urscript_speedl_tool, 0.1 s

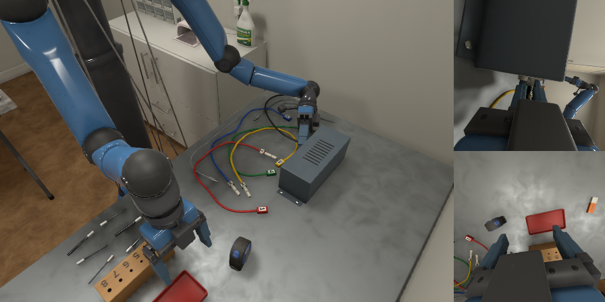R -109 564 262, 14 98 -17, -69 -2 -72, 94. L 218 701 707, -23 30 -93, -23 -94 -25, 17. Base. Camera 1553, -3 71 70, 100 5 0

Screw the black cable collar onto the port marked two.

speedl(in_tool([0.000, 0.000, 0.000, 0.00, 0.00, 0.00]), a=5) # right
rq_move(0) # right
speedl(in_tool([-0.003, 0.000, 0.006, 1.17, 0.01, 0.61]), a=5) # left
rq_move(225) # left
set_base([0.000, 0.000, 0.00])
